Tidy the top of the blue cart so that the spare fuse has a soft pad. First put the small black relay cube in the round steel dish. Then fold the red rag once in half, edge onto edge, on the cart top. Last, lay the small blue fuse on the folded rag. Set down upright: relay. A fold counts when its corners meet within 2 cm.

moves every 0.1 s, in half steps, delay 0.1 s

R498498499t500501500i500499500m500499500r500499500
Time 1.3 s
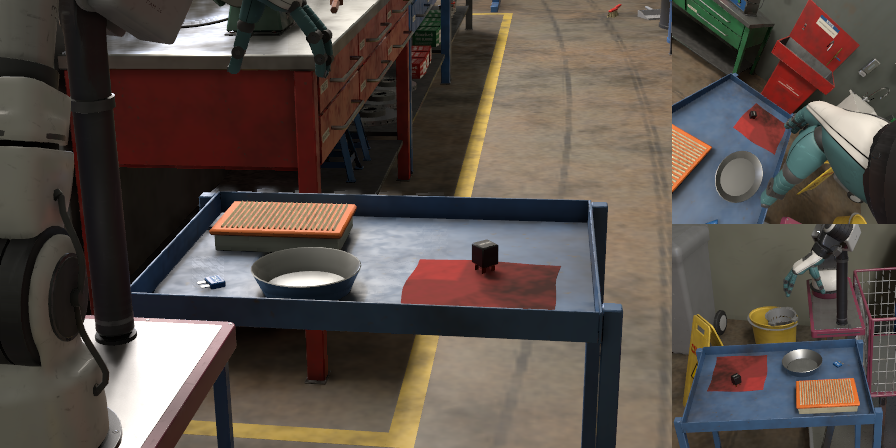C519 R479568604500600500598500482096t515488623i521606624m504606625r487607622e433493516

R503500499500498500500t500512501i500488501m500488500r500488500
R509504501500496500500t500512501i500486501
R521512505500490500500t500514501i500487500m500488500r500489500
R536522508500484500500t500513500i500488500m500488500r500488500
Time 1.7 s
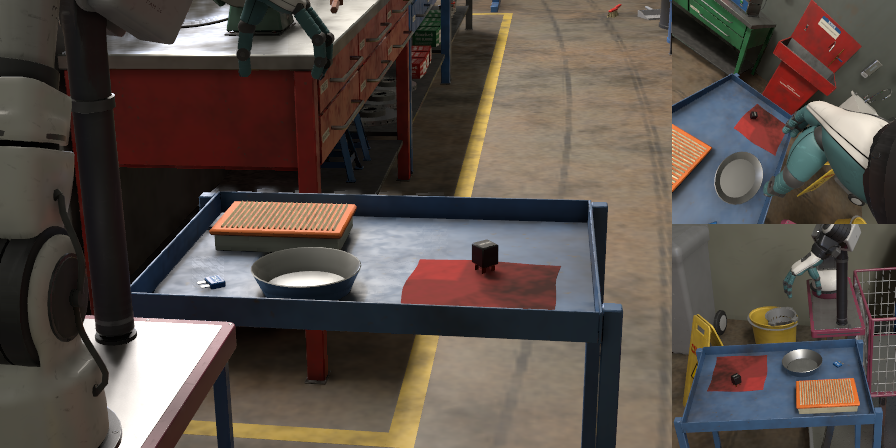C519 R482569605500600500599500486076t515501624i521591625m504594625r488594622e434493516

R552534512500480500500t500512500i500489500m500488500r500488500
R567544515501474498500t500505500i500495500m500495500r500495500
R578550518501468498500t500504500i500497500m500495500r500495500
R583552516500466500500t500504500i500498500m500499500r500497500
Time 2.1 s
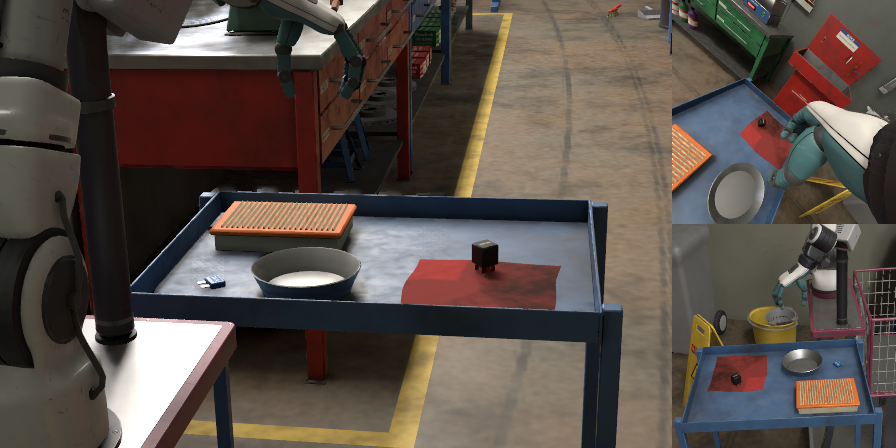C519 R496578608500600500600500505056t515511625i521581625m504583625r488584622e439495518

R582552518500468500500t501513498i500492499m500496499
R585552518503466499500t500504500i500497500m500498500
R584554519503466499500t500496500i500502500m500499500
R582552518501466498500
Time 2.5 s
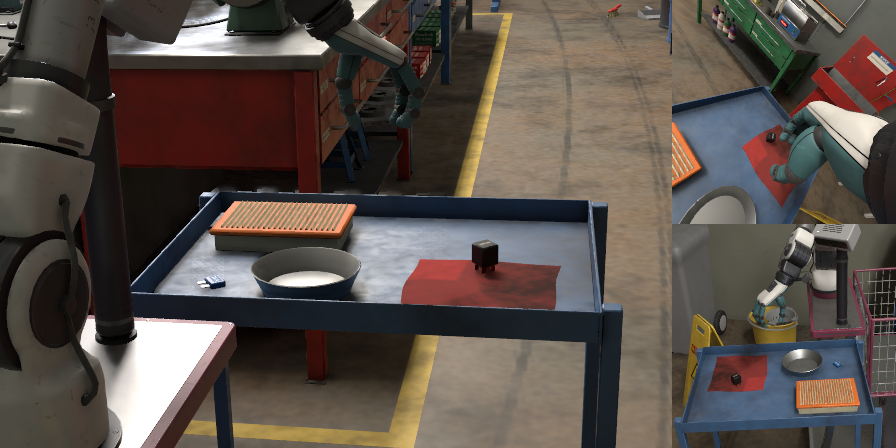C519 R514590612499600500596501529046t515517624i521577625m504580625r488581622e450499523

R582556518501466498500t500496500i500503500
R581560517503466499500
R573562517503474499500
R567562515
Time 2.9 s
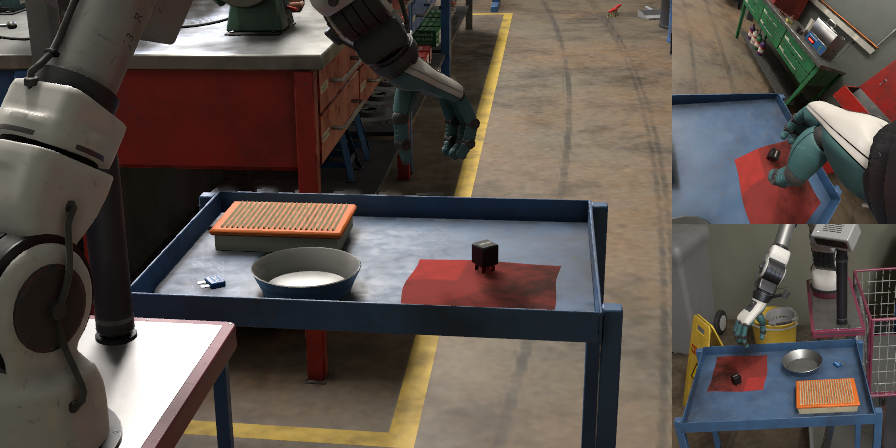C519 R532604616500600500587500550052t515514624i521580625m504580625r488581622e465507527

R557558513
R546552510500500500500
R530538506
R518524503
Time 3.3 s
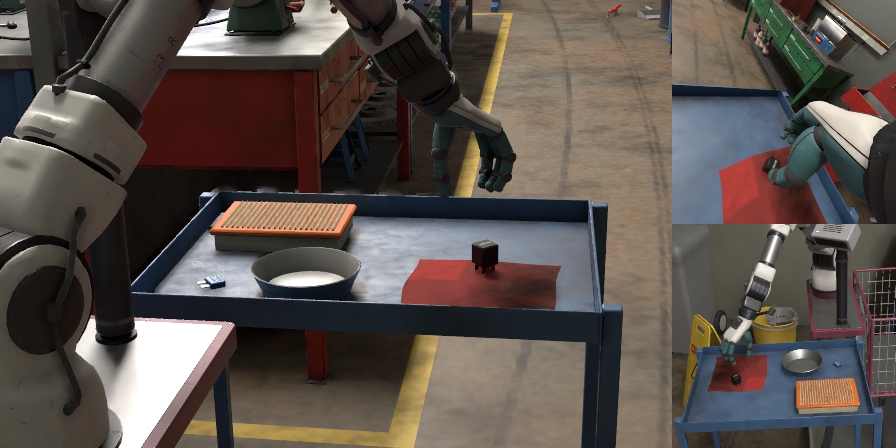C519 R542615618499600499586501551052t515514624i521580625m504580625r488581622e473516533

R509510501
hold
hold
hold
hold
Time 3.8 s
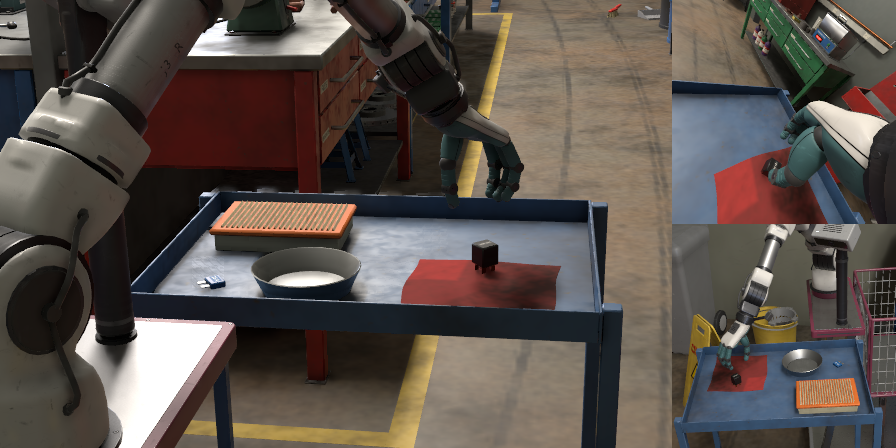C519 R544617618500600500586500551052t515514624i521580625m504580625r488581622e474517533

hold
R497494498
R497492498
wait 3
R499504497t500503500i500499500m500499500r500498500
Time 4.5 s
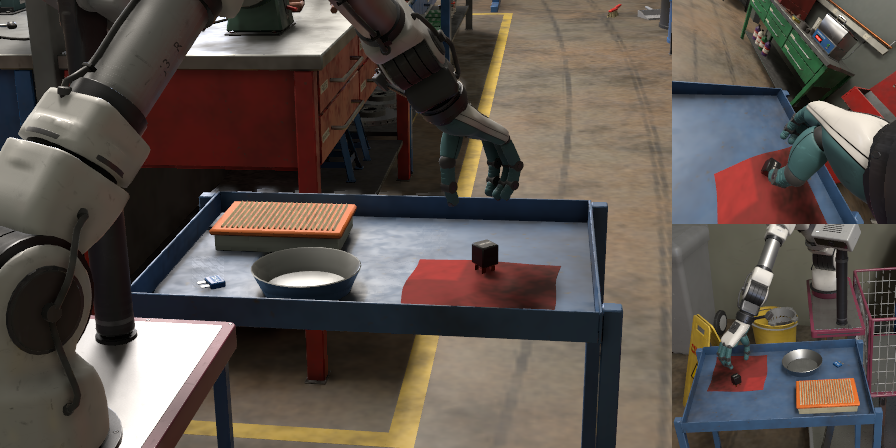C519 R543616618500600500586500551052t515514624i521580625m504580625r488581622e474517533

R501512496t500509500i500495500m500498500
R505524493t500504500i500498500m500499500r500498500
R506534492501502498500t500498500m500499500
R507548490t500496500
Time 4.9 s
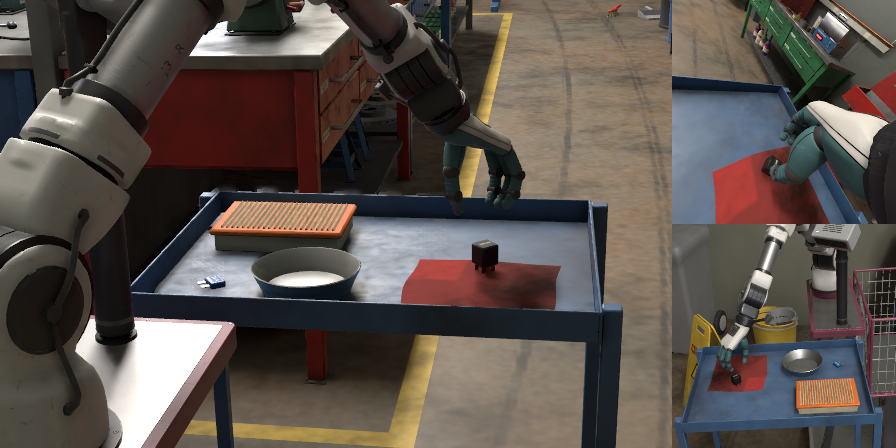C519 R545622617500600500586500550045t515518624i521578625m504579625r488579622e474519535

R506556492
R506554492
R499546497
R497530501
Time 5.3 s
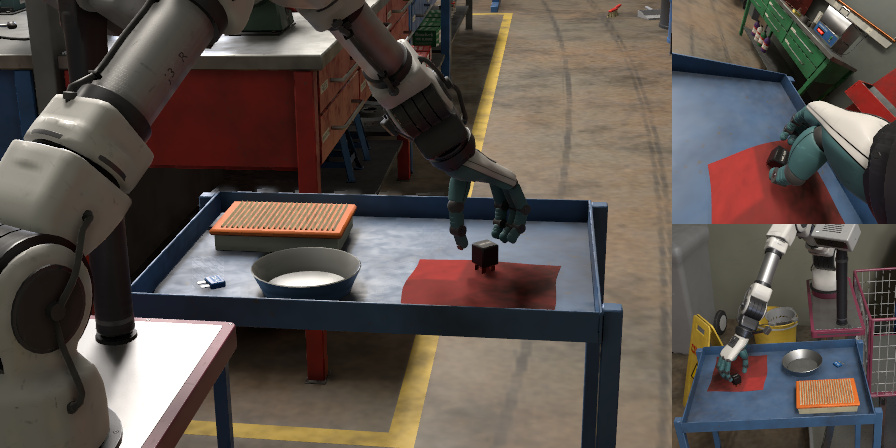C519 R546633616500600500587500550048t515516624i521578625m504579625r488579622e475524540

R498518499
hold
R498498499
hold
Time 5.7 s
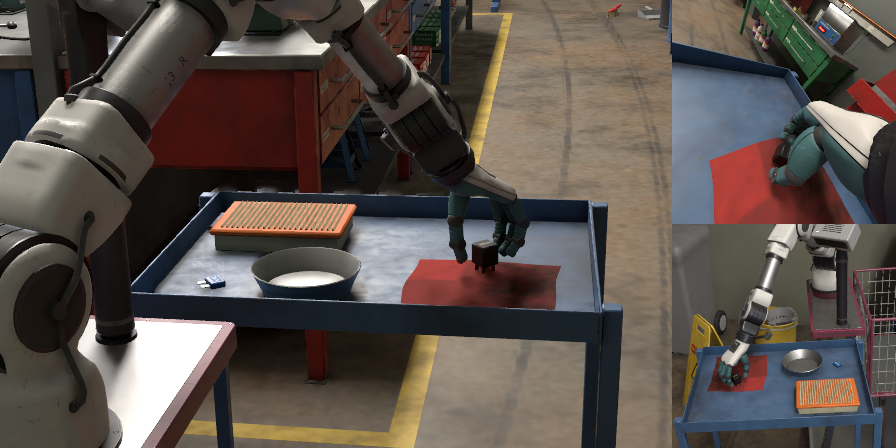C519 R546636616500600500587500550048t515516624i521578625m504579625r488579622e474525542

hold
R503496495
R506496492t500506500i500494500m500494500r500494500
Rt500512500i500488500m500488500r500488500
R499496497t500512500i500488500m500488500r500488500
Rt500510500m500490500r500494500
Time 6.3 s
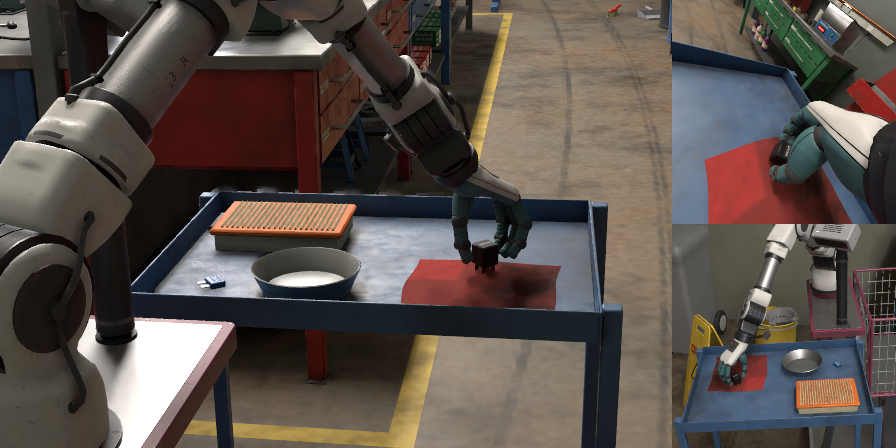C519 R547636615500600500587500550031t515524624i521569625m504570625r488570622e475525541

Rt500499500i500495500m500495500r500494500
Rt500502499i500498499m500500499r500495500
Rt501510497i500495498m500499498
Rt501518495i500493498m500498498
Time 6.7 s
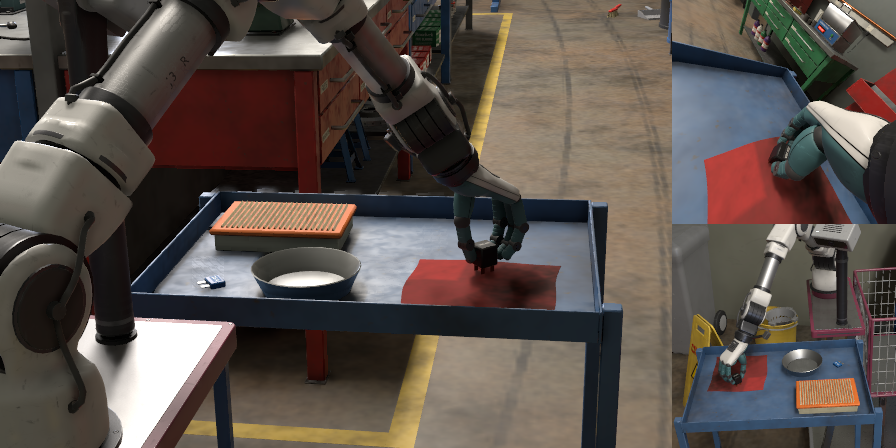C519 R547636615500600500587500550025t515525624i521565625m504566625r488562622e475525541

Ri499492498m500496499
Ri499491498m500495499r500499500e512500489
Ri499489497m500494498e526500479
Re533500474
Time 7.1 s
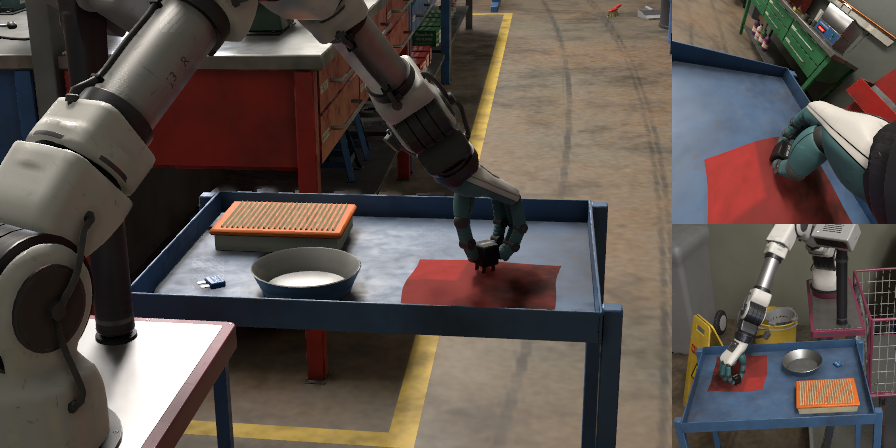C519 R547636615500600500587500550023t515528624i521566625m504567625r488561622e478525539

Re535502473
Re539504469
Re543508466
R498494499e538506470
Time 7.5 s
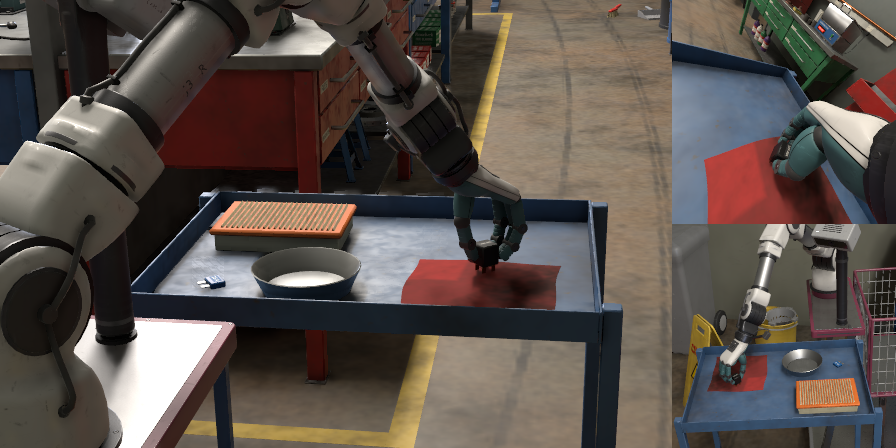C519 R547636615500600500587500550023t515528624i520566625m504566625r488561622e485526533

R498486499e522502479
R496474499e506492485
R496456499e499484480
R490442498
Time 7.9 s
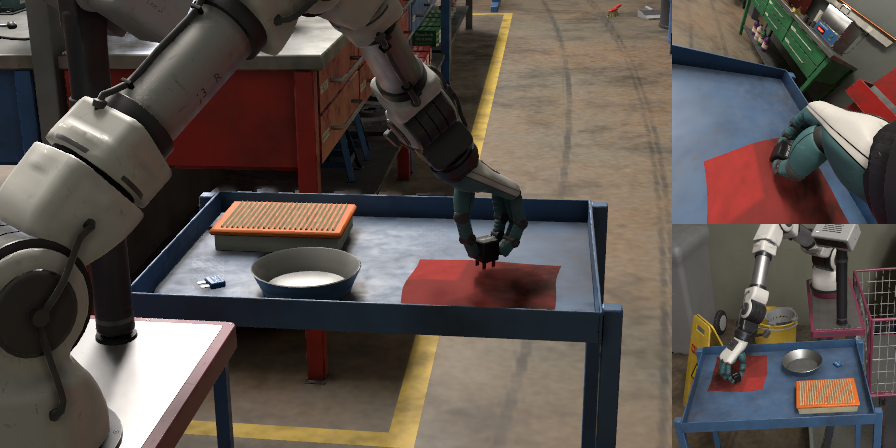C519 R547633615500600500587500550023t515528624i520566625m504566625r488561622e488525529

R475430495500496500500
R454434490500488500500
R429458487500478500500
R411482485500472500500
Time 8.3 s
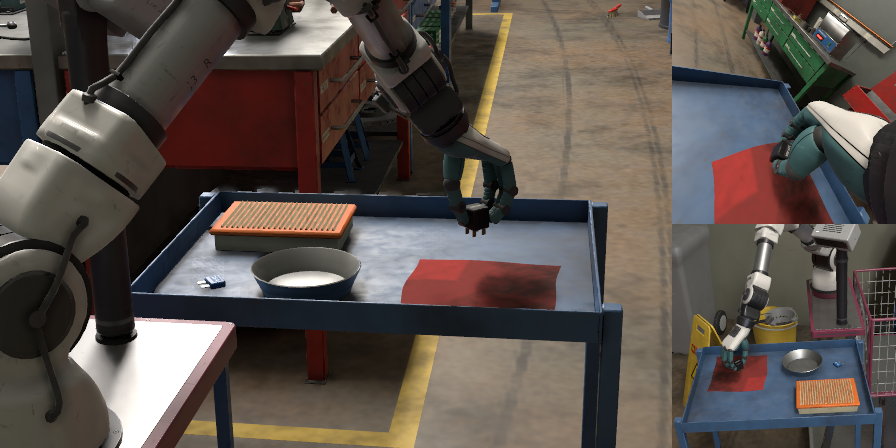C519 R540620614501600500583499555023t515528624i520566625m504566625r488561622e482515522

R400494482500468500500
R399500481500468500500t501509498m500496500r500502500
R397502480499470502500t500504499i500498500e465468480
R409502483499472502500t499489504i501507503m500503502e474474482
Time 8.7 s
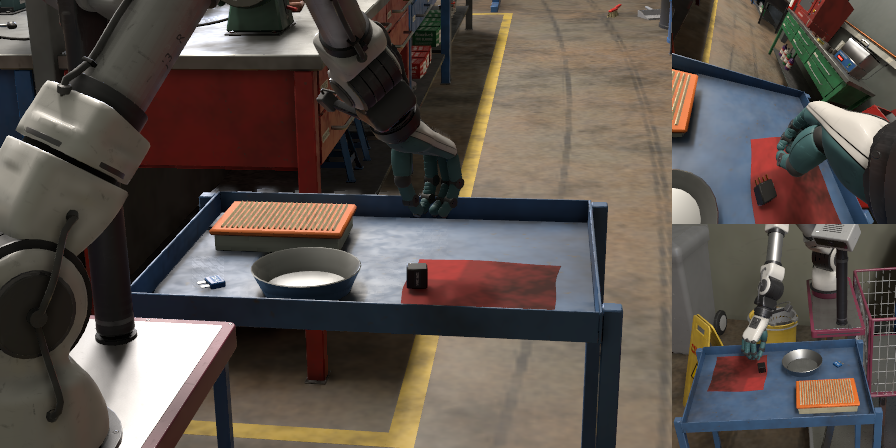C519 R519619610501600500569499573001t516542620i520556623m504560624r488562622e473507518

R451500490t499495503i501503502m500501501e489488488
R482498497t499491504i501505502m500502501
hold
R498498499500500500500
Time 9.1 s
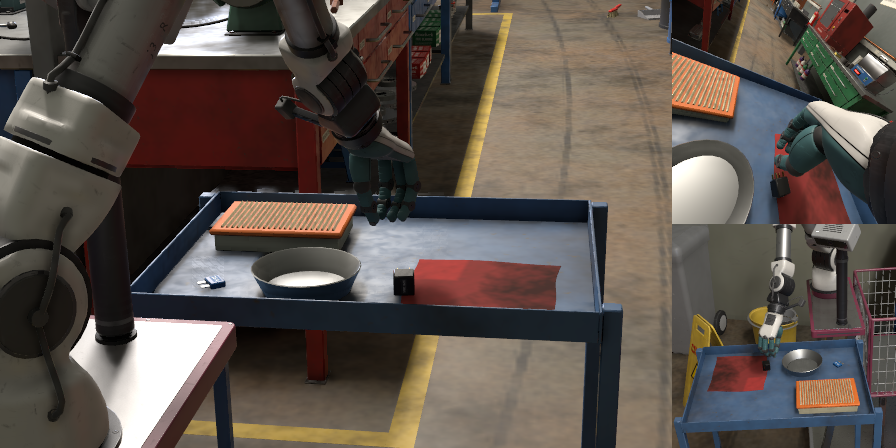C519 R510620608500600500562500579013t515534624i521561625m504562625r488563622e471505517

Rt500493500i500507500m500506500r500506500
R498496499501496498500t500483500i500517500m500515500r500513500
R498498499502494497500m500515500
R499498497503488492500r500510500
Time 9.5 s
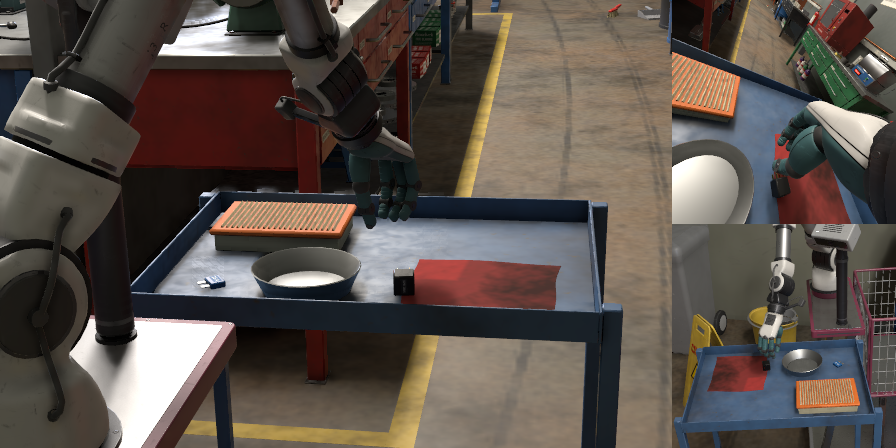C519 R511620608501600501560499580037t515521625i521574626m504573625r488572622e471505517

R499498494504482491500
R500500490505476489500
R500500490504472488500
R501500491506470485500
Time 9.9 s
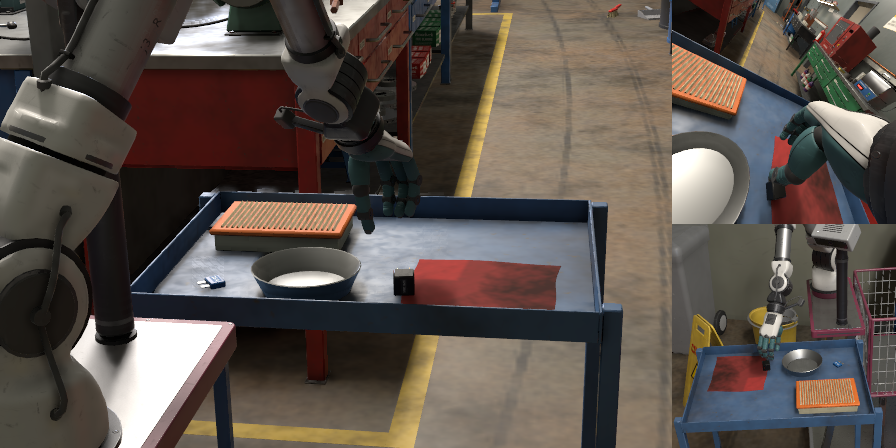C519 R511620607508600504548493588049t515515625i521579626m504579625r488579622e473505514

R500500493509468484500
R502498490509468484500
R501498491507466486500
R501500491507466486500
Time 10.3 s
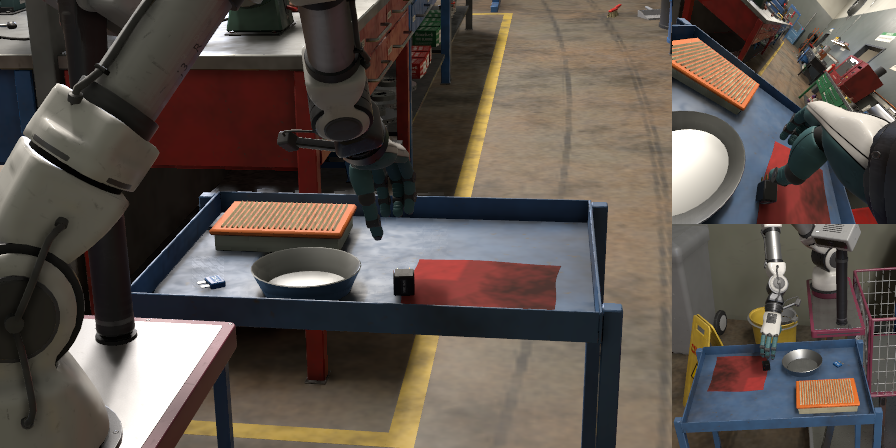C519 R512620606518598512525484595049t515515625i521579626m504579625r488579622e489510501

R502502490507466486500e574546439
R501500491509468484500e569550439
R502500490509468484500e564552442
R502500490506466485500e559554443
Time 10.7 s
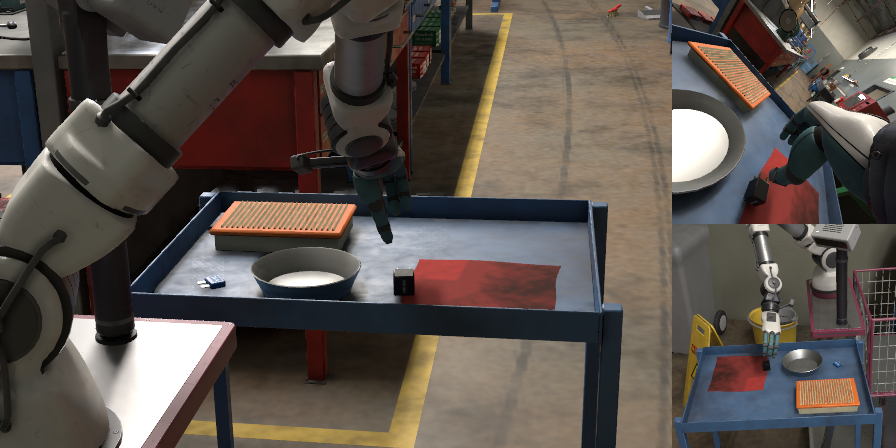C519 R513621604525594522499477597049t515515625i521579626m504579625r488579622e503520489

R502502490506466485500e552554446
R502502490509468484500e547554450
R502502490507468486500e539550454
R502502490507466486500
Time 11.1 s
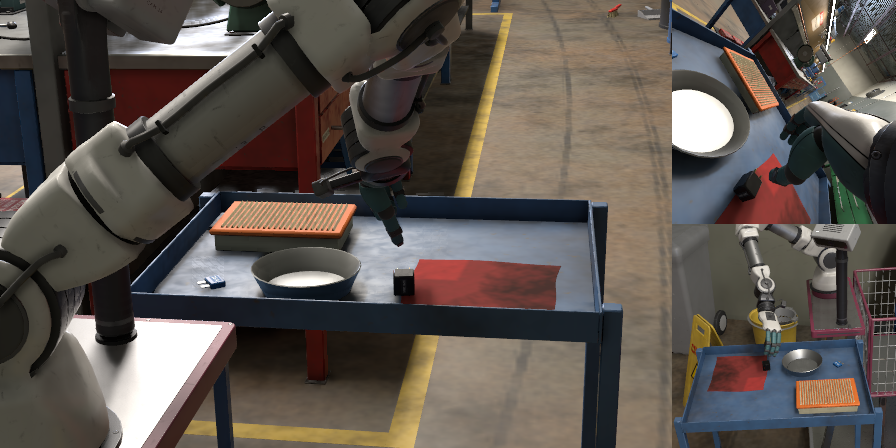C519 R514621602529590534473474593049t515515625i521579626m504579625r488579622e513531479

R504502491507466486500
R501502491507468486500
R501502491506468485500
R504502491507466483500
